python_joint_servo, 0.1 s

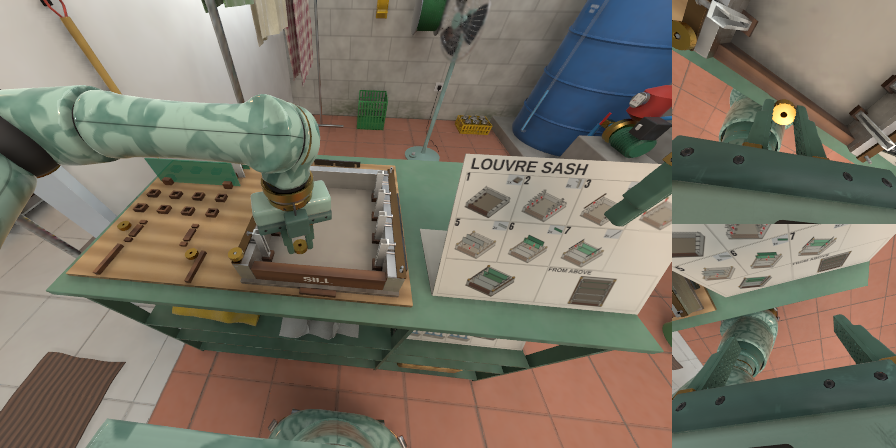R joints 157 73 -117 117 164 -134 93, 402 -364 1058, -1 -1 -100, -1 -100 1, 110. L joints 111 31 -94 119 129 -106 143, 429 96 906, -1 1 -100, 40 -92 -1, 24. Torso joints 218. Base. Head 5 50. Camera 197 7 1247, 64 6 -77, 9 -100 0
right.servo_j([2.746, 1.272, -2.051, 2.042, 2.854, -2.331, 1.630])
right.gripper.move(0.110)
left.servo_j([1.934, 0.550, -1.644, 2.069, 2.251, -1.846, 2.503])
left.gripper.move(0.024)
torso.move(0.218)
base.move(0.000, 0.000, 0.000)
head.move(0.094, 0.871)

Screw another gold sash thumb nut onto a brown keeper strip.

right.servo_j([2.746, 1.273, -2.050, 2.042, 2.855, -2.331, 1.629])
left.servo_j([1.939, 0.355, -1.653, 1.958, 2.236, -1.800, 2.564])
left.gripper.move(0.000)
